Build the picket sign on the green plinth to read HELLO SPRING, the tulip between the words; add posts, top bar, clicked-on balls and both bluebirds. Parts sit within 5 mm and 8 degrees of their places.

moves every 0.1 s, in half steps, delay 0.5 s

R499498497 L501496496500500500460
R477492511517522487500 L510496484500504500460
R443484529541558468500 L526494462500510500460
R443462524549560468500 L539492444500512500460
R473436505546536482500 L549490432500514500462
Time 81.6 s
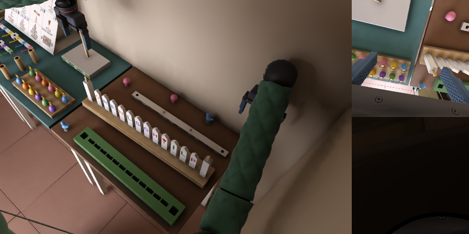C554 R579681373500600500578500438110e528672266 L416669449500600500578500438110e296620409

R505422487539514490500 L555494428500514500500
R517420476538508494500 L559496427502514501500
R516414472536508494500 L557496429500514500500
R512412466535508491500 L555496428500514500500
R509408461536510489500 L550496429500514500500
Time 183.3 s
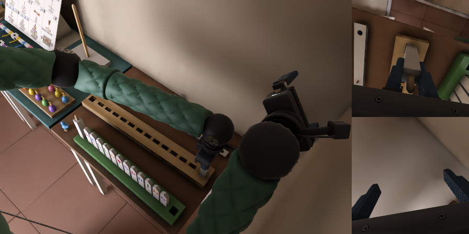C554 R575606335560532574547561436110e498693242 L538704342501600500443500418023e421646391

L481430474500502500500
L464442451
L454460433500502500500
L450480423500504500500
L445496420
L444504423499504502500
L440510430499504502500
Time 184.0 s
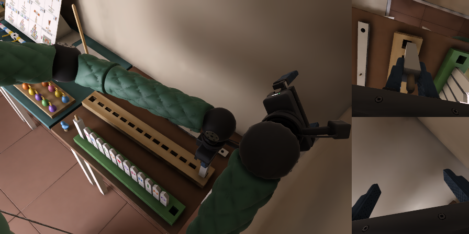C554 R575606335560532574547561436110e498693242 L535693338501600500442500418023e421643393

L438516436500504500500
L446518449
L461516465500502500500
L477510481
hold
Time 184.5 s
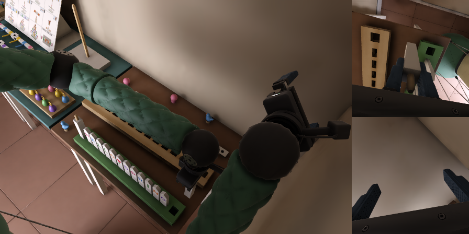C554 R575606335560532574547561436110e498693242 L520691317500600500439500420023e418649389

L498498499
hold
L498500499
L496516501498500499500
L495534502
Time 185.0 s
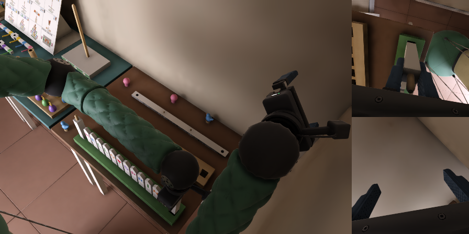C554 R575605335560532574547561436110e498693242 L512695308500600500438500421023e415653387

L496542501
L496534499501502498521
L498520499
L497504501
hold
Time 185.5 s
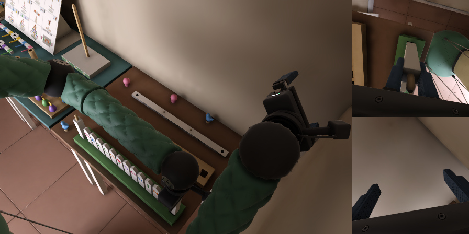C554 R575606335560532574547561436110e498693242 L512698309500600500438500421023e414654387

hold
hold
hold
L496454499e515482512
L497410501
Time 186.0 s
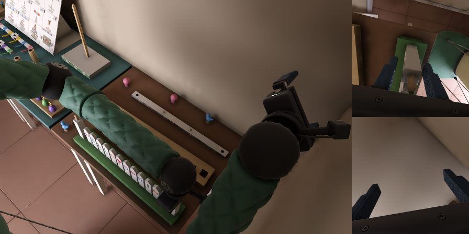C554 R575606335560532574547561436110e498693242 L511704309501600500437500422044e412656386

L499394510
L500402525e517456529
L503424552e513426555
L505444578500498500500e497422564
L505470595
L505492601
L506508599
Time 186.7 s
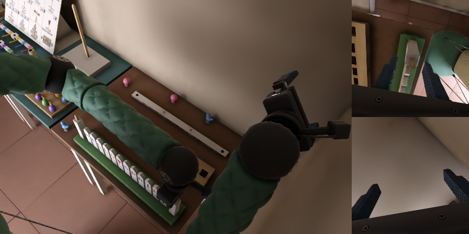C554 R575606335560532574547561436110e498693242 L511689310501600500437500422044e415651390

L507518602
L506526597502498501500
L508532594
L507538596
L506540593
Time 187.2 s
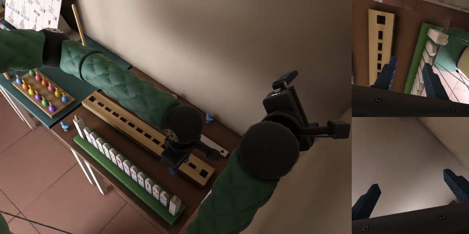C554 R575606335560532574547561436110e498693242 L514678333501600499438500421044e409636405

L506544593
L506546587500498500500
L506552587e485516495
L505554582
L504560580
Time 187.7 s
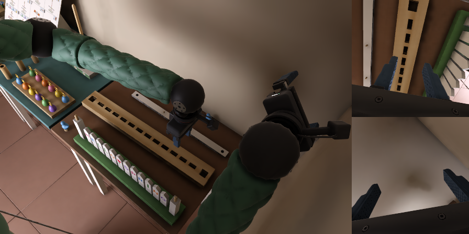C554 R575606335560532574547561436110e498693242 L516686357500600500439500421044e402634410

L506556574
L504552561
L502538543
L498520523
hold
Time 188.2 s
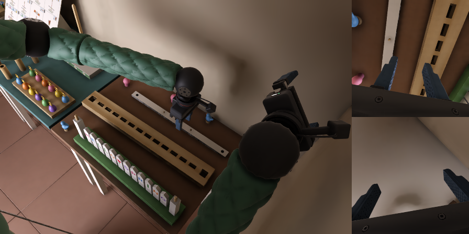C554 R575606335560532574547561436110e498693241 L518701383500600500440499420044e395636411

hold
hold
L500534500
L500568500500498500500
L498576499
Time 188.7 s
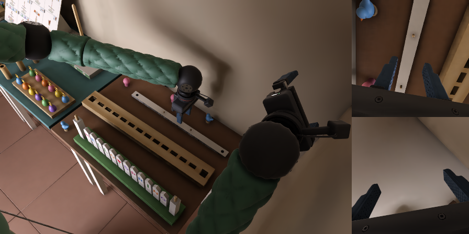C554 R575606335560532574547561436110e498693241 L520712396500600500440500420044e395638410

L499560502
L498536499
hold
L496496499
L496496499501500498460
